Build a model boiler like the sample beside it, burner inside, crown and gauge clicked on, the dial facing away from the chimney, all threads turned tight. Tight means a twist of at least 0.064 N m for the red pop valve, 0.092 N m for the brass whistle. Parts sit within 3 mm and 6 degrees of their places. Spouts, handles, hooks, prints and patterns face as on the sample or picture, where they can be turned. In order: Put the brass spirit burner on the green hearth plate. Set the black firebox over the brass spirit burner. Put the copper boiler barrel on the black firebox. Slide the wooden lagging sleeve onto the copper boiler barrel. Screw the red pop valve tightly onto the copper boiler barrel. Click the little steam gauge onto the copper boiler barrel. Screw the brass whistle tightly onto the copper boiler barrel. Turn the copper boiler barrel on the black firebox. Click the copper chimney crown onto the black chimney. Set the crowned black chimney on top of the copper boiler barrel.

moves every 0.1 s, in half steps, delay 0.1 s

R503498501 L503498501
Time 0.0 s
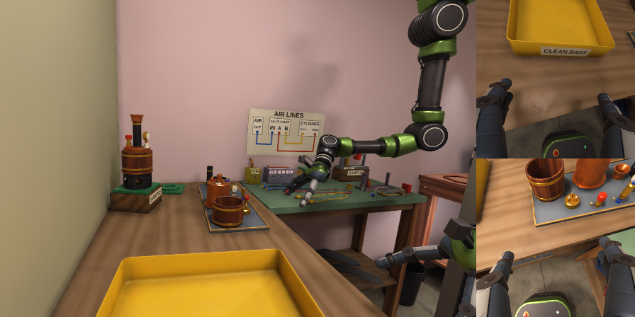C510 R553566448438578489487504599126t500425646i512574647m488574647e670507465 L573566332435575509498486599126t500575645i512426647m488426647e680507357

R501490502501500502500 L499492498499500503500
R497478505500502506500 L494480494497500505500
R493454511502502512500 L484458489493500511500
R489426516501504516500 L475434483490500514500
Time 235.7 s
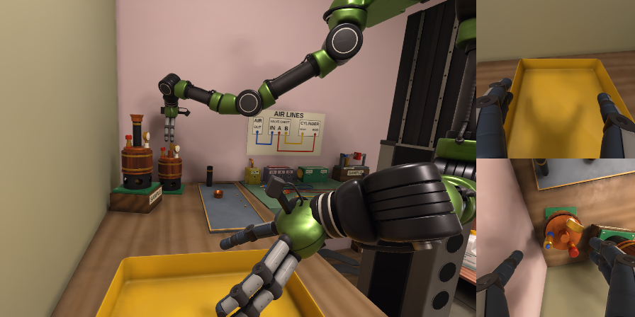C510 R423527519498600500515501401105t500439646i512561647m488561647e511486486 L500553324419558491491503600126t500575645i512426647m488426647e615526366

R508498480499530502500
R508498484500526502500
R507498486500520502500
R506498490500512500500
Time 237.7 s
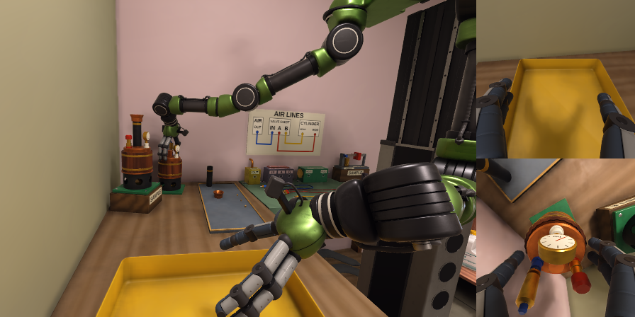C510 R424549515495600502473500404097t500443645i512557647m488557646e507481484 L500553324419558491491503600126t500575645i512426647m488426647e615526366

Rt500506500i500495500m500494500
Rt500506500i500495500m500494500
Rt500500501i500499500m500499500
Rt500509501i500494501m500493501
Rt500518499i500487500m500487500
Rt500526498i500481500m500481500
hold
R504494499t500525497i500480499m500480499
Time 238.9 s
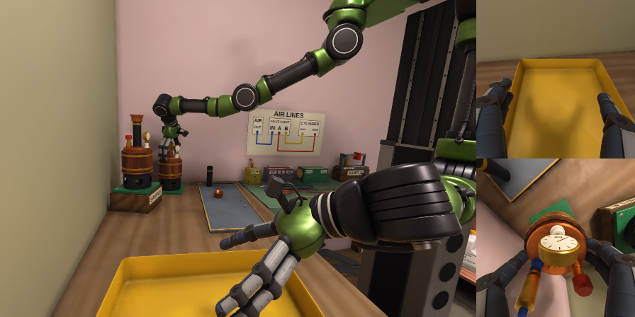C510 R424549515495600502474500404084t500450645i512552647m488551646e508482484 L500553324419558491491503600126t500575645i512426647m488426647e615526366

R504488499500460500500
R504490499500458500500
R503488497500456502500
R503488497500456502500
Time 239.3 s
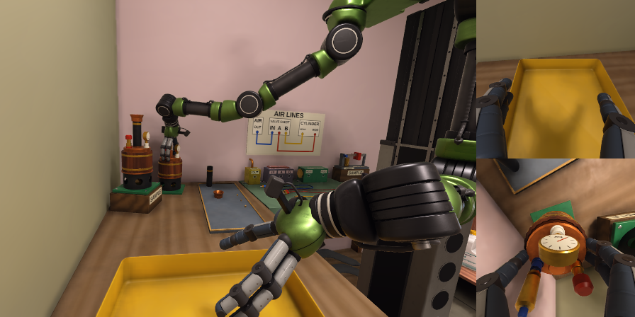C510 R424549515495600500494500400084t500450645i512552647m488551646e512488484 L500552324419558491491503600126t500575645i512426647m488426647e615526366

R503490497500458502500
R504492499500466502500
R503496497500478500500
R503498497
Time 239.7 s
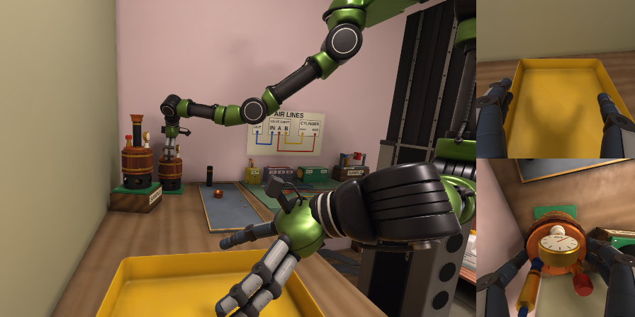C510 R424549515494600499518500402084t500450645i512552647m488551646e517494484 L500553324419558491491503600126t500575645i512426647m488426647e615526366

hold
hold
hold
Rt500512500i500490500m500490500
Rt500500501i500500501m500500501
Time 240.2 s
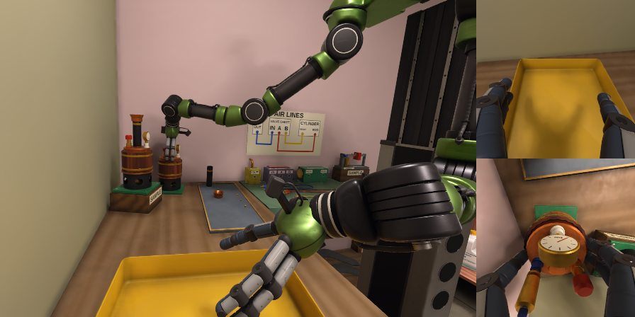C510 R424549515494600499523500403086t500449645i512553647m488552647e517494484 L500553324419558491491503600126t500575645i512426647m488426647e615526366

Rt500499500i500502500m500502500
R504494499t500498500i500503500m500503500
R506482499t500497500i500503500m500503500
R506464501t500491500i500507500m500507500
R508436500500500502500t500488500i500508500m500508500
R514418499501502504500t500491500i500506500
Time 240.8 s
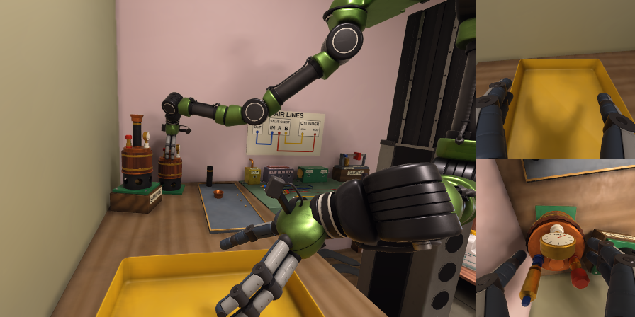C510 R424546515494600499523500403097t500443646i512558647m488557647e517494484 L500553324419558491491503600126t500575645i512426647m488426647e615526366

R544424488503506512500t500496500
R578448473504510518500
R606486463505514523500
R619514457504516526500t500504500i500497500m500496500
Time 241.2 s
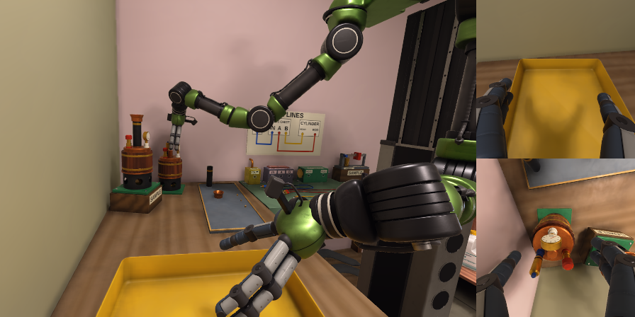C510 R432535512487599501519503402108t500437646i512562647m488561647e523500483 L500553324419558491491503600126t500575645i512426647m488426647e615526366

R624538459504516524500t500512500i500489500m500488500
R620552459503516520500t500512500
R616560460501516512500t500512500i500490500m500489500
R610564462499516502500t500512500i500489500m500488500
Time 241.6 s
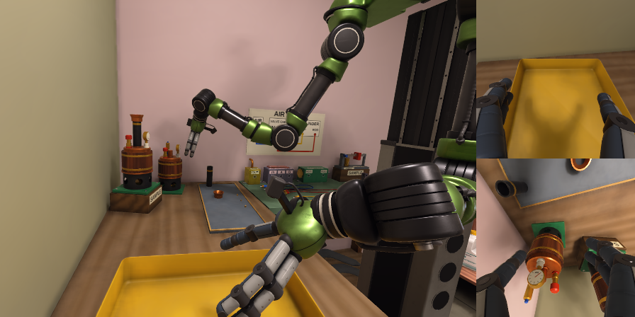C510 R454542505473596505508507401085t500448646i512552647m488550647e551519476 L501552324419557491491503600126t500575645i512426647m488426647e615526366

R606568463496516491500t500512500i500489500m500488500
R602572464493516481500t500512500i500489500m500488500
R597578465492516475500t500505500i500490500m500495500
R589582469491516471500t500505500i500495500m500495500
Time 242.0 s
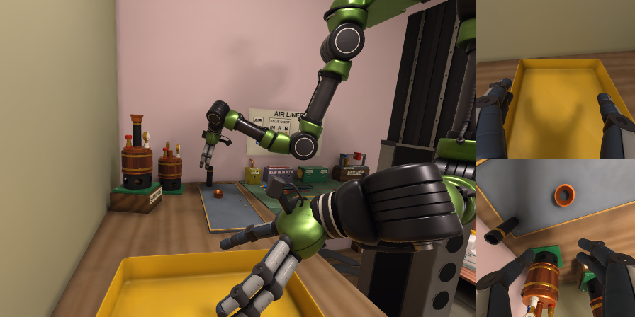C510 R469553499479598505500505400062t500460646i512541647m488539647e562523474 L501553324419557491491503600126t500575645i512426647m488426647e615526366

R576582474491514471500i500495500
R561576479492512473500t500506499i500497499m500495499
R538560487495510479500t500501500m500499500
R523544493496506484500i500499500
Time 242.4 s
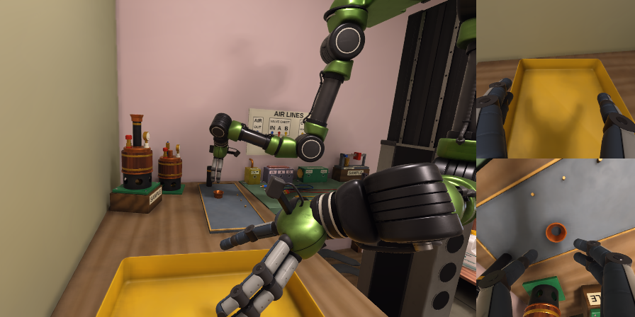C510 R482566495495600501492501400053t500465645i512535647m488535646e568525473 L500553324419557491491503600126t500575645i512426647m488426647e615526366

R510526498
hold
R502502500
hold
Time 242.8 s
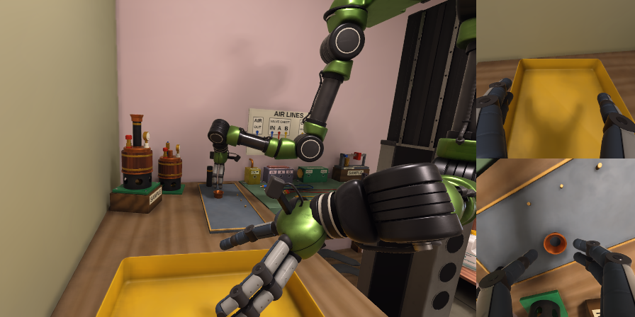C510 R483571494500600500490500400054t500464646i512535647m488535647e568524473 L500553324419558491491503600126t500575645i512426647m488426647e615526366

hold
hold
hold
R500500502
hold
hold
R500498500
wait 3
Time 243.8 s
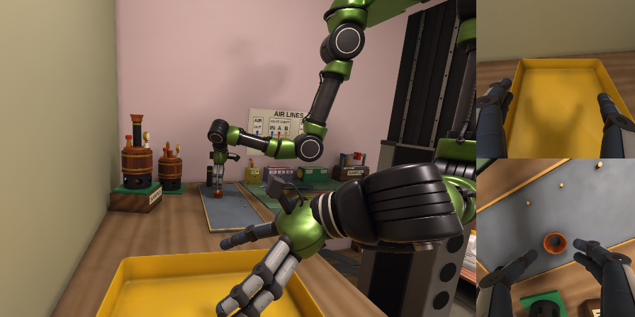C510 R483571494500600500490500400054t500464646i512535647m488535647e567524473 L500553324419557491491503600126t500575645i512426647m488426647e615526366

R502514501
R502528501
R502544501
R500550502t500504500i500495500m500496500
R500550502t500505500m500495500
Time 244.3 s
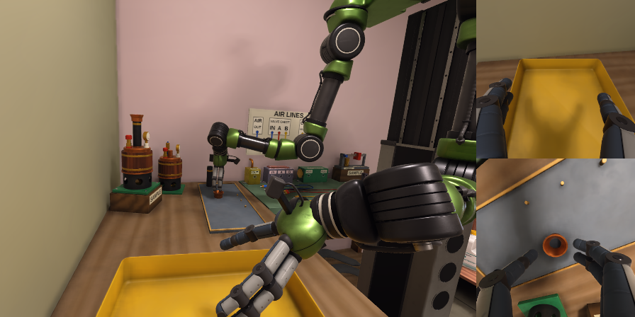C510 R483575494500600500490500400054t500464646i512535647m488535647e568524473 L500553324419557491491503600126t500575645i512426647m488426647e615526366

R502540501t500505500i500495500m500495500
R502526501t500505500i500494500m500495500
Rt500505500i500494500m500495500
Rt500505500i500494500m500495500
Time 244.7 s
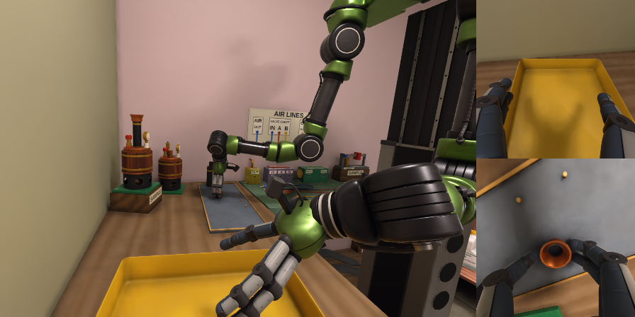C510 R483583494500600500490500400042t500470646i512529647m488530647e568524473 L500553324419558491491503600126t500575645i512426647m488426647e615526366

Rt500505500i500494500m500495500
Rt500500499i500499500m500495500
Rt500506498i500495498m500495499
Rt500519493i500485495m500486495
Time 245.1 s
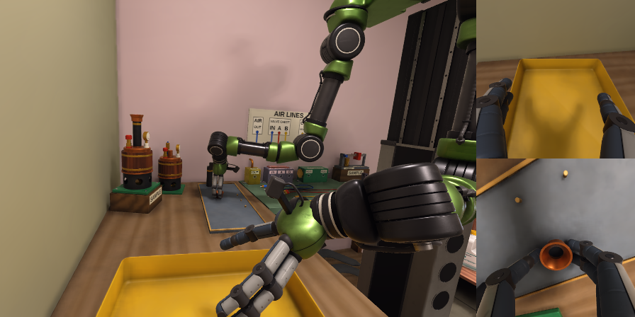C510 R483583494500600500490500400037t500471646i512526647m488526647e568524473 L501553324419557491491503600126t500575645i512426647m488426647e615526366

Rt500531487i500477491m500479492
Rt500533485i500475490m500476490
Rt500531486i500474490m500475491
R502488500498502500500t500530487
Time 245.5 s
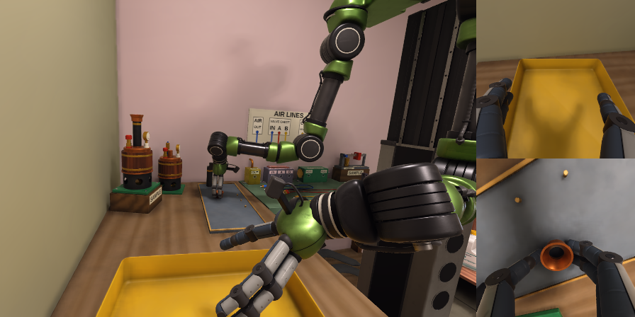C510 R483583494500600500490500400033t500475644i512524646m488525646e568524473 L500553324419558491491503600126t500575645i512426647m488426647e615526366

R502474500
R498450509500504500500
R493428522500506500500
R484410545500510500500
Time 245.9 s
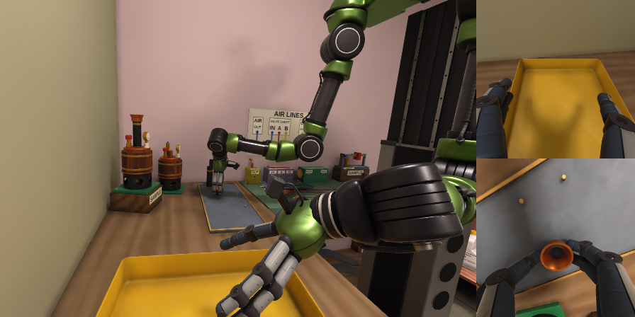C510 R483578495500600500489500401032t500475644i512524646m488525646e568524474 L500553324419557491491503600126t500575645i512426647m488426647e615526366

R476402565500512500500
R472404581500514500500
R467412594500514500500
R465420603500514500500
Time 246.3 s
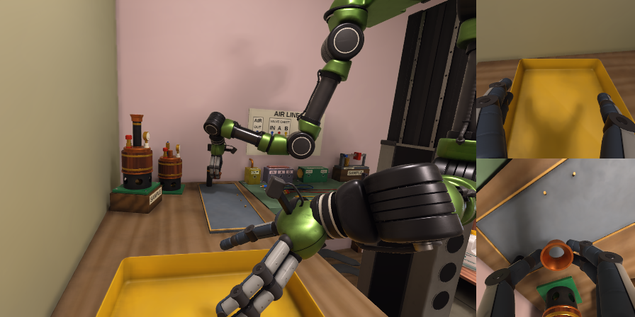C510 R478562506500600500482500402032t500475644i512524646m488525646e561523476 L500553324419557491491503600126t500575645i512426647m488426647e615526366

R462430608500514500500
R462448608500514502500
R463472603500514502500
R471498585500510502500
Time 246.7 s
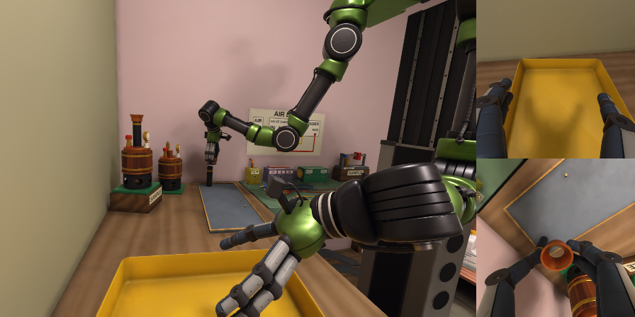C510 R471551526499600499473499404032t500475644i512524646m488525646e547516485 L500553324419557491491503600126t500575645i512426647m488426647e615526366

R482516556500508500500
R492522527
hold
hold
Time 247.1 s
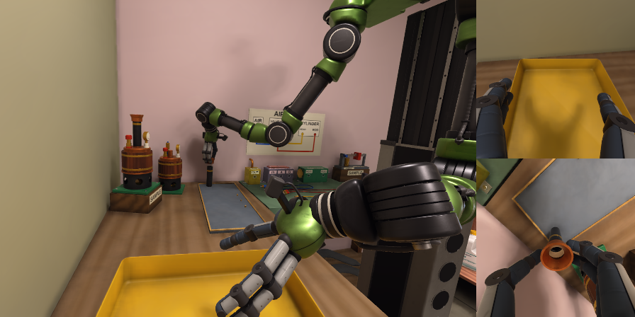C510 R468554533500600499469499405032t500475644i512524646m488525646e543514488 L500552324419558491491503600126t500575645i512426647m488426647e615526366

hold
hold
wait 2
R502500500
R504504499
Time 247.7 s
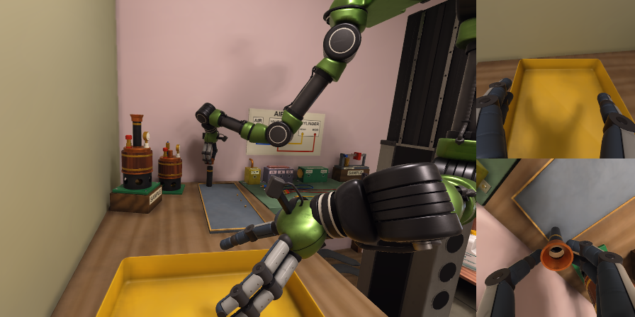C510 R468555533499600499469499405032t500475644i512524646m488525646e543514488 L500553324419558491491503600126t500575645i512426647m488426647e615526366

R504510501499500502500
R504512501
R502512501496500501500
R502512500
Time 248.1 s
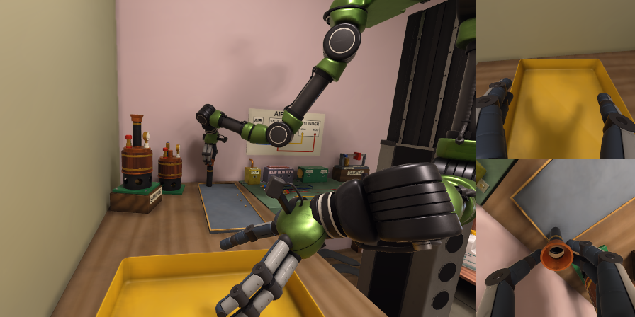C510 R468556533499600499469498405032t500475644i512524646m488525646e544514488 L500553324419558491491503600126t500575645i512426647m488426647e615526366

R502512500498500500500t500529488m500474490
R502512500
R504512499
R504512499
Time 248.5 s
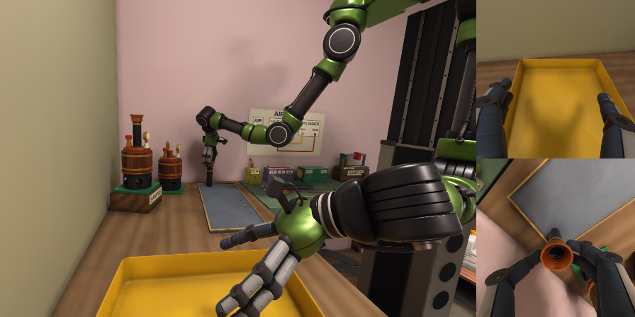C510 R468559533499600497469497405033t500475644i512524646m488525646e544514489 L500553324419558491491503600126t500575645i512426647m488426647e615526366

R502512500
R502512500
R502512500
R504516499
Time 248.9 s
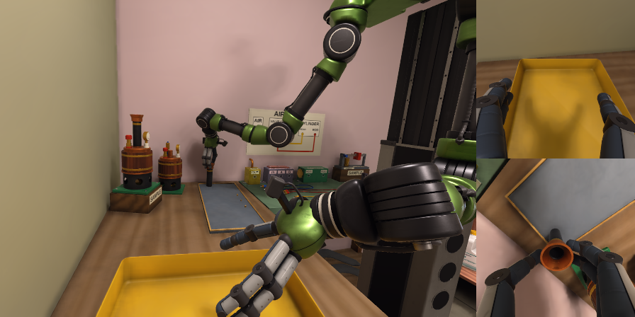C510 R468561533498600497469497405032t500475644i512524646m488525646e544515489 L501552324419557491491503600126t500575645i512426647m488426647e615526366

R502520500
R502524500
R502528500
R502530500
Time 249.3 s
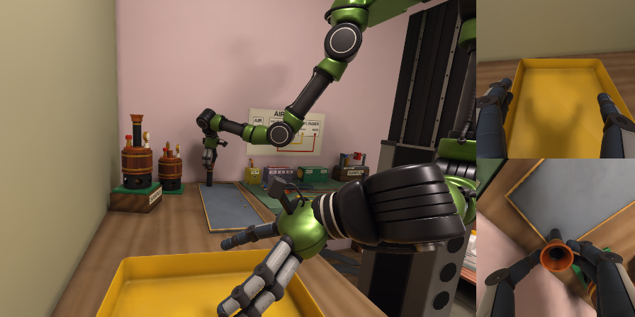C510 R468561533498600498469497405032t500475644i512524646m488525646e544514489 L501553324419557491491503600126t500575645i512426647m488426647e615526366

R502522500t500527488i500478492m500479492
hold
R504522499
hold
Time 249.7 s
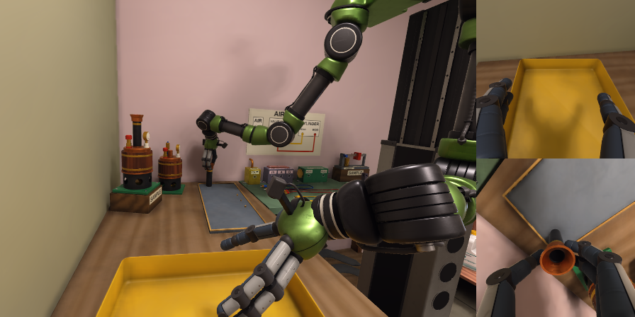C510 R468563533498600498469497405027t500478643i512522645m488522645e544514489 L501553324419557491491503600126t500575645i512426647m488426647e614526366

hold
R504510499t500517494i500486496m500487496
R504500501t500503499i500497500m500497500
R504498501t500499500i500501500m500501500
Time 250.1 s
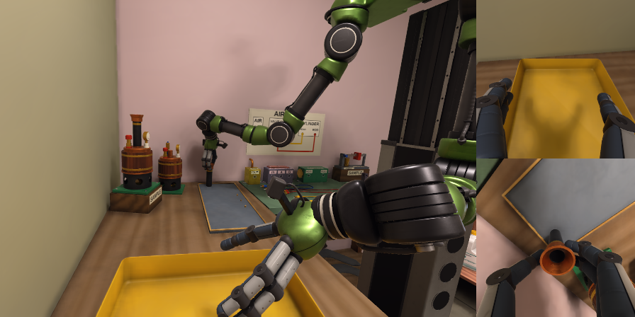C510 R468563533498600497469497405027t500478643i512522645m488523645e544515489 L501553324419557491491503600126t500575645i512426647m488426647e614526365

R504496501t500498500i500502500m500502500
R504486499t500497500i500503500m500503500
R504472499502500500500t500494500i500507500m500506500
R502458500t500489502i500511501m500510501
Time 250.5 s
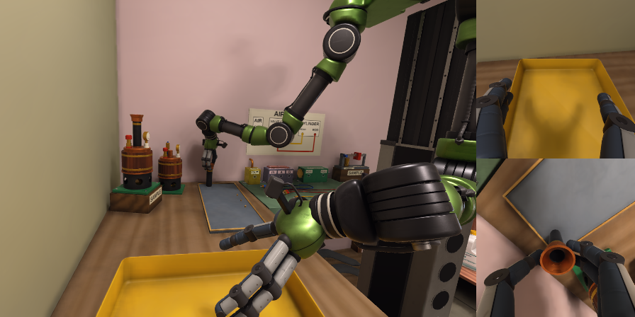C510 R468562533499600497469497405033t500475643i512525645m488526645e544515488 L500553324419558491491503600126t500575645i512426647m488426647e615527366

R502452500502500500500t500500502i500499501m500499501
R501458498501500498500t500517497i500485498m500486498
R501468498t500531489i500473493m500474493
R500480498501500498500t500502501i500497501m500497501
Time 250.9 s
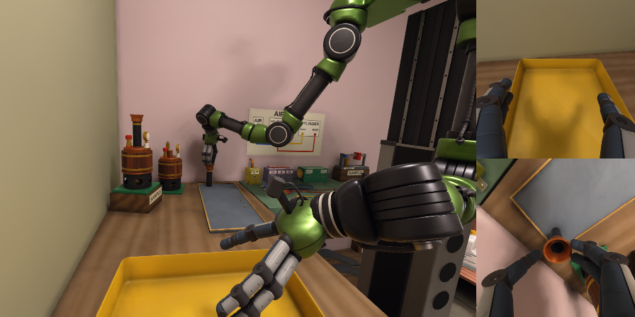C510 R468556533499600498469498405037t500473645i512527646m488528646e543514489 L501552324419557491491503600126t500575645i512426647m488426647e615526366

Rt500495504i500501502m500501502
R502496500502500500500t500498503i500500502m500500502
R502500500502500500500t500497502i500502501m500501501
Rt500506498i500495499m500495499
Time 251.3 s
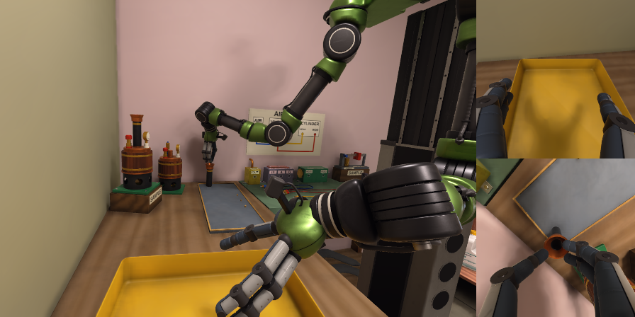C510 R468553533500600499469499405021t500481644i512519646m488519646e542514489 L500552324419558491491503600126t500575645i512426647m488426647e615526366

Rt500496502i500503501m500503501
hold
hold
hold
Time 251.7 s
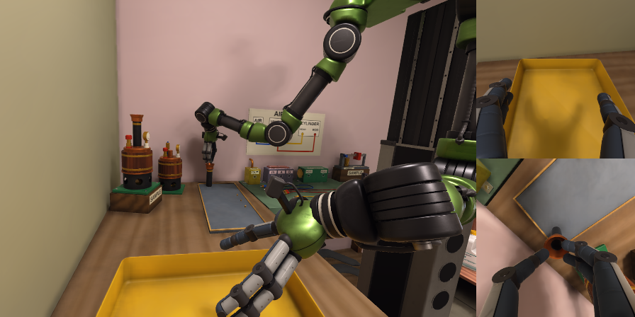C510 R468554533500600499469500405021t500481645i512518646m488519646e542514489 L500552324419558491491503600126t500575645i512426647m488426647e615526366

R503502497502500500500t500499500
R503506495
R503512495
R501512498
R502514500
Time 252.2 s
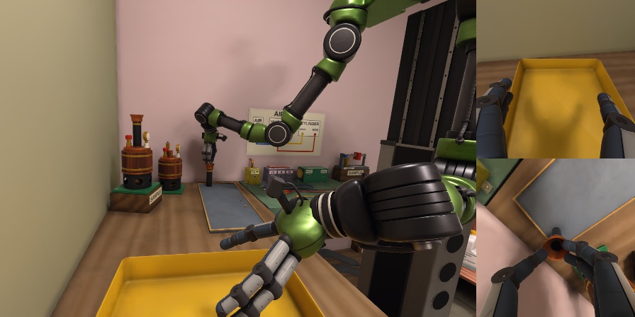C510 R468555533501600500469500405023t500479645i512519646m488520646e543514488 L500552324419558491491503600126t500575645i512426647m488426647e615526366

R502514500
R502518500
R502522501i500502501m500501501
R502526501
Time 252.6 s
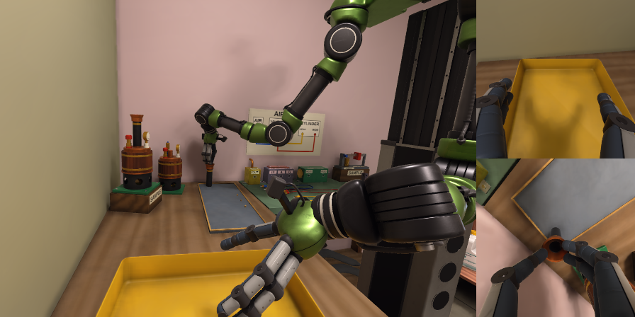C510 R468555533500600500469500405022t500479645i512518645m488519645e543514488 L501552324419557491491503600126t500575645i512426647m488426647e615526366

R503530503i500503502m500502502
R503534503i500504502m500503502
R503540503i500504503m500503503
R505544503i500505503
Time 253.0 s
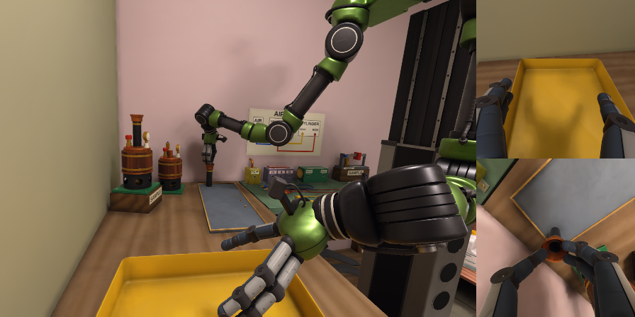C510 R468556532499600500470500405022t500479645i512518645m488518645e542514488 L501553323419557491491502600126t500575645i512426647m488426647e614526365

R497504505500500500500m500504504
Ri500506504
Ri500507504m500505504
hold
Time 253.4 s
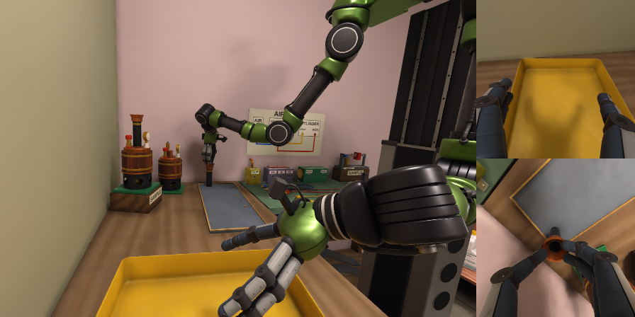C510 R467555533499600500470499405022t500479645i512518646m488519647e542514488 L501553324419557491491503600126t500575645i512426647m488426647e614527365

Rm500504502
Rm500504501
hold
Rm500503500
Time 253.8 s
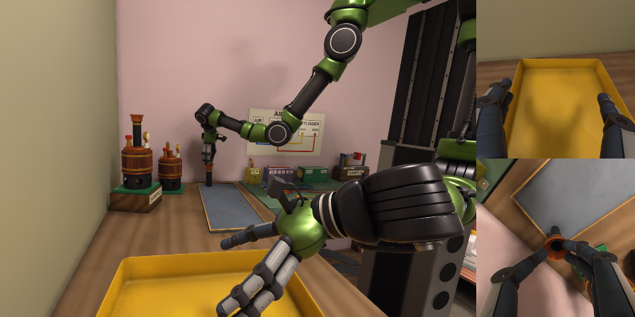C510 R467555533499600500470499405024t500479645i512520647m488520648e542514488 L501552324419557491491503600126t500575645i512426647m488426647e614526366

R500512502501500498500
R500516502i500504501
R500520502501500498500m500502500
R502524501m500501500
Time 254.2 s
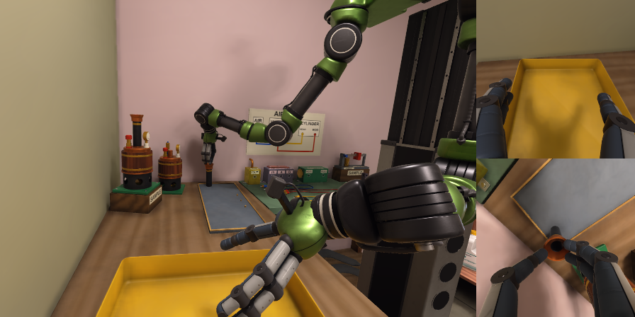C510 R467555533500600500470500405024t500479645i512521647m488521648e542513489 L501552324419557491491503600126t500575645i512426647m488426647e615526366

R502530501m500501500
R502534501
R503538503
R503542503
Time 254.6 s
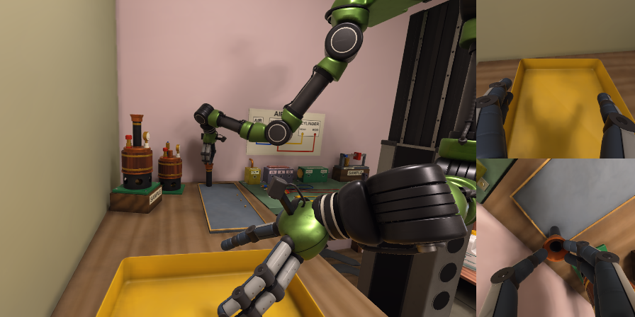C510 R467555533500600500470500405024t500479645i512519645m488520646e541513489 L501553323419557491491503600126t500575645i512426647m488426647e614526365

R505546503
R505550503i500505504
R505556503
R503560503
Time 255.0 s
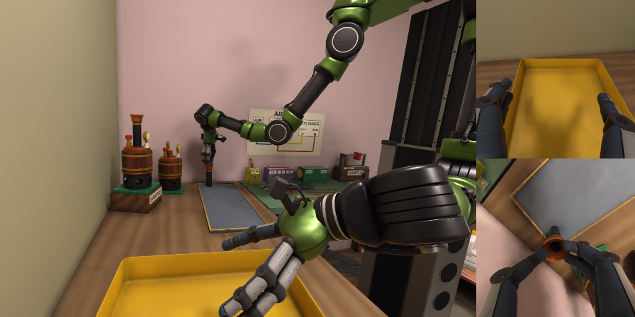C510 R467556533499600500470500405024t500479645i512519645m488520645e541513489 L501552323418557491491502600126t500575645i512426647m488426647e614526365

R495506505500500500500i500506505m500502503
hold
Ri500507505
R497510503
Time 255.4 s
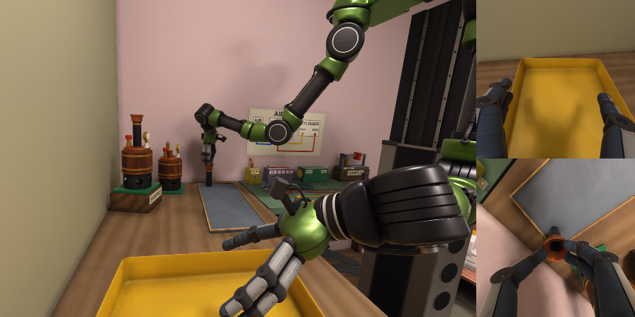C510 R467555533499600499470499405024t500479645i512520646m488520647e541513489 L501553324419557491491503600126t500575645i512426647m488426647e615527366

hold
hold
Rm500500499
Rm500499499
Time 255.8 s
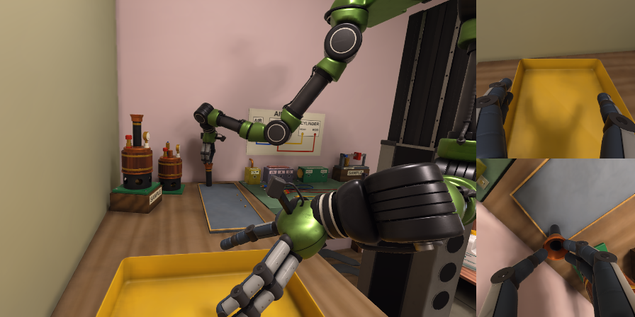C510 R466555533499600499470499405024t500479645i512520647m488521648e541513489 L501552324419557491491503600126t500575645i512426647m488426647e614527366

Rt500499500i500507502
R500506502t500491500i500516501m500508499
R502498501t500485500i500525500m500515499 L500500502
R502492501i500527500
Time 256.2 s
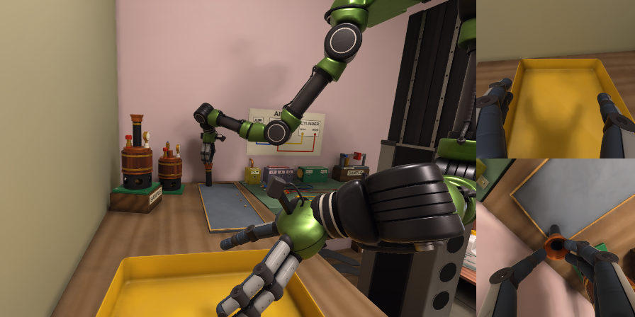C510 R466555533499600499470499405038t500472645i512530648m488526647e541513489 L500553324419557491491503600126t500575645i512426647m488426647e614526366

R502484500i500515499m500509500
R504480499500500500500i500499499
R504478499i500492499
R504480499i500491499
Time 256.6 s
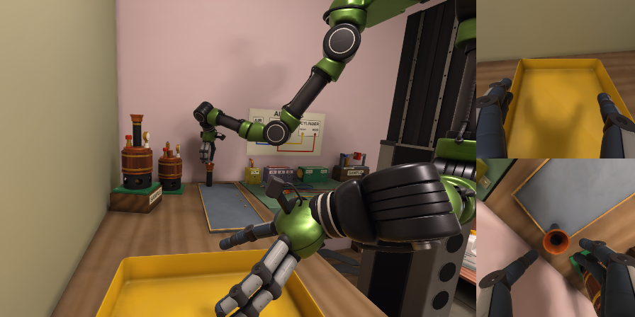C510 R466553533499600500470499405057t500464645i512542647m488535647e541513489 L500553324419558491491503600126t500575645i512426647m488426647e615526366

R502482500
R502488500
R502492500
hold
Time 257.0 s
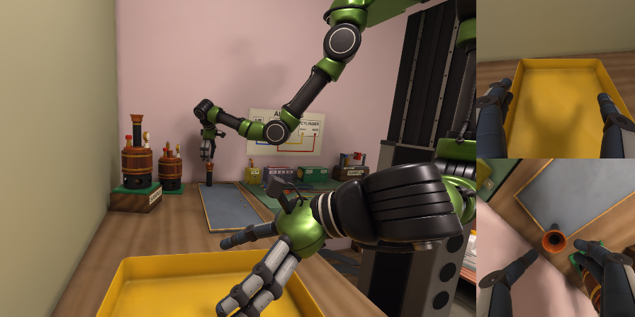C510 R466550533500600499470499405053t500464645i512535646m488535647e541513489 L500553324419558491491503600126t500575645i512426647m488426647e615526366

hold
R502498500
hold
hold
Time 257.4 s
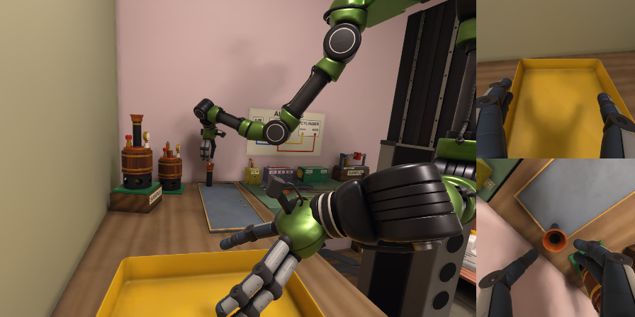C510 R466550533500600499470499405053t500464645i512535646m488535647e541513489 L500553324419557491491503600126t500575645i512426647m488426647e615526366

hold
hold
R508510498502498500500
R512522497502496500500
R516536496502494500500
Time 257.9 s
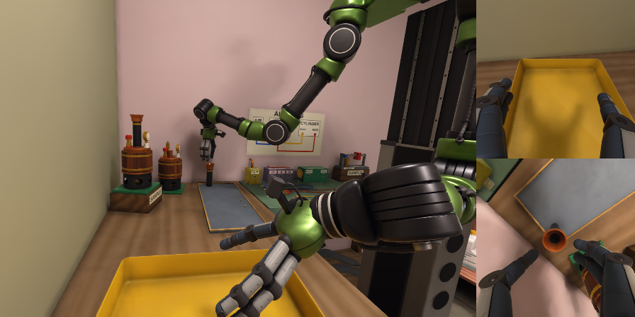C510 R466550533500600500470499405053t500464645i512535646m488535647e541513489 L500553324419558491491503600126t500575645i512426647m488426647e615526366

R514544497t500504500i500496500m500496500
R510544498500496502500t500505500i500495500m500495500
R506536499m500495500
R504524499t500505500i500495500m500495500
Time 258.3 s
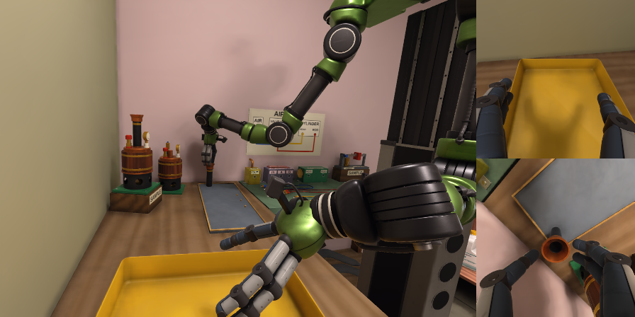C510 R468557533500600500473500404049t500467645i512533646m488532647e544515488 L500553324419557491491503600126t500575645i512426647m488426647e615526366

Rt500505500i500495500m500495500
Rt500505500i500495500m500495500
Rt500505500i500495500m500495500
Rt500499500i500495500m500495500
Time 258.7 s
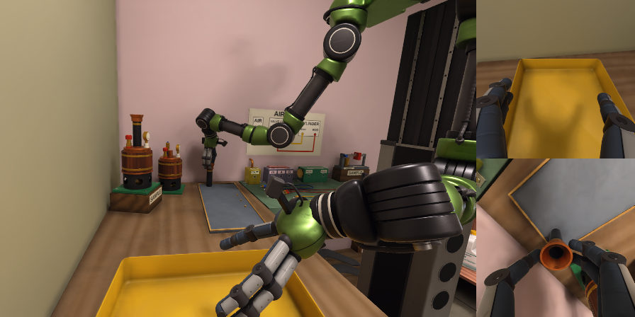C510 R468560533499600500473500404038t500472645i512528646m488527647e545515488 L500553324419558491491503600126t500575645i512426647m488426647e615526366

Rt500501500i500499500m500499500
Rt500510497i500494498m500493498
Rt500520494i500489497m500488496
Rt500526490i500483494m500482494
